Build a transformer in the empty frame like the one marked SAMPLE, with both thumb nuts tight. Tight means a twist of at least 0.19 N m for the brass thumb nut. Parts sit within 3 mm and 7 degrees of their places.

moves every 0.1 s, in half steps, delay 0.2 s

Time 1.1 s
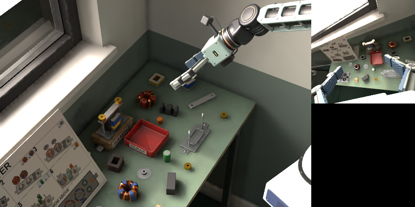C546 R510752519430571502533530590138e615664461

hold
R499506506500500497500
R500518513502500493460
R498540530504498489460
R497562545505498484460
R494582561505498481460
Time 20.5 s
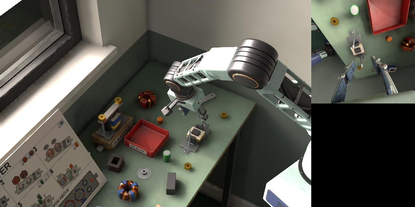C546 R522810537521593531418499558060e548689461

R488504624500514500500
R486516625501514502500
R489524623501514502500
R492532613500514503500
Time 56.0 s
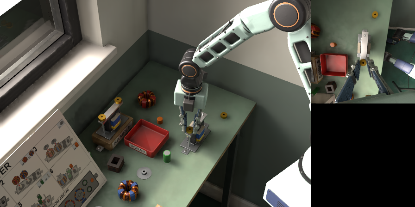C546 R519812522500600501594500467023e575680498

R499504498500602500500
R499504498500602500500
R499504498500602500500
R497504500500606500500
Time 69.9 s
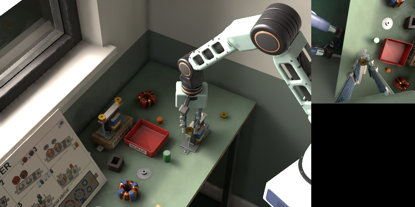C546 R518813521499600500401499511022e562679478

hold
R501502502500484500515
R501502502500466500508
R500502500500434500500
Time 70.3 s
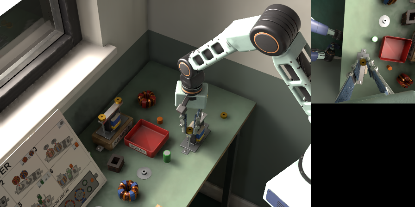C546 R518813521499600500401499514022e562680477

R499500498500406500500
R500500500500392500500
R498500501500390500500
R498498501500392500500
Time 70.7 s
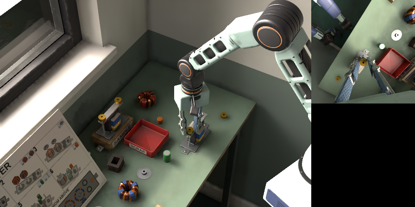C546 R519813522499600500409499459031e564679481

R500498500500392500500
R500500500500390500500
R500500500500390500500
R499500498500390500500
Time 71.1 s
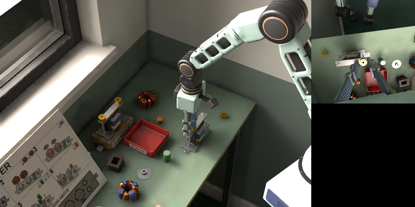C546 R519813522499600500458500409031e568679487

R500500500500394500500
R500500500500394500500
R500500500500390500500
R500500500500392500500
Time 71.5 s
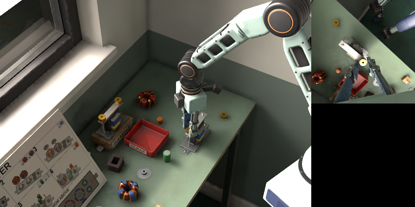C546 R519813522500600500549500413031e571679493

R500500500500394500500e515504519
R500500500501390502500
R499500498501390502500
R500500500500392500500
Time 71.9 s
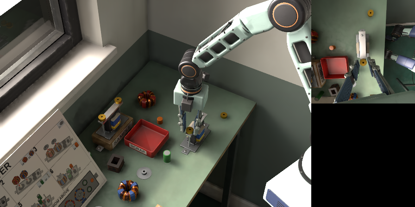C546 R518813522500600501597500477031e575680498

R500500500500400500482
R500500500500432500500
R500500500500468500500
R500500500500494500500
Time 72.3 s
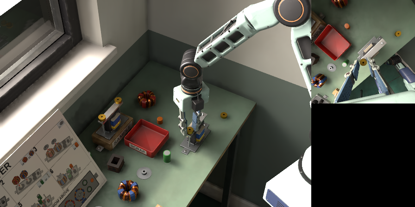C546 R518813522499600501589500546030e579681504

R500500500500518500500
R500502500500554500500
R500502500500586500500
R500502500500600500500
